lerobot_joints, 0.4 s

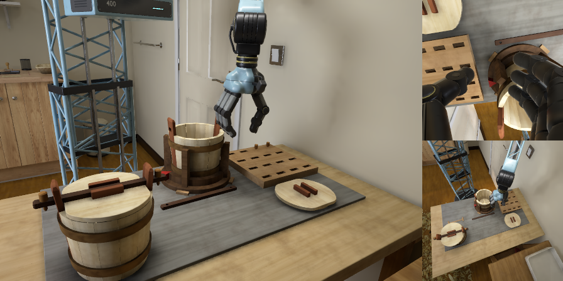R joints -49 87 -61 106 94 61 66, 667 35 214, -1 -2 -100, -53 -85 2, 58, tips 0 -42 176, 30 39 178, 0 39 178, -30 39 178. Torso joints 866. Base. Camera 1130 -683 471, -59 73 -34, 77 63 3
{"j1.pos": -49.4, "j2.pos": 86.6, "j3.pos": -61.2, "j4.pos": 106.0, "j5.pos": 93.8, "j6.pos": 60.8, "j7.pos": 65.7, "grip.pos": 38, "thumb_x.pos": 0.0, "thumb_y.pos": -41.6, "thumb_z.pos": 176.1, "index_x.pos": 30.3, "index_y.pos": 39.2, "index_z.pos": 177.9, "middle_x.pos": 0.0, "middle_y.pos": 39.3, "middle_z.pos": 178.1, "ring_x.pos": -30.3, "ring_y.pos": 39.4, "ring_z.pos": 178.1, "t1.pos": 865.6, "forward.pos": 0.0, "left.pos": 0.0, "turn_left.pos": 0.0}

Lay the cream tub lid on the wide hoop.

{"j1.pos": -45.1, "j2.pos": 91.7, "j3.pos": -61.4, "j4.pos": 87.0, "j5.pos": 89.7, "j6.pos": 60.7, "j7.pos": 75.0, "grip.pos": 38, "thumb_x.pos": 0.0, "thumb_y.pos": -41.8, "thumb_z.pos": 176.1, "index_x.pos": 30.3, "index_y.pos": 39.2, "index_z.pos": 177.9, "middle_x.pos": 0.0, "middle_y.pos": 39.0, "middle_z.pos": 178.0, "ring_x.pos": -30.3, "ring_y.pos": 39.7, "ring_z.pos": 178.1, "t1.pos": 865.8, "forward.pos": 0.0, "left.pos": -0.3, "turn_left.pos": 0.0}
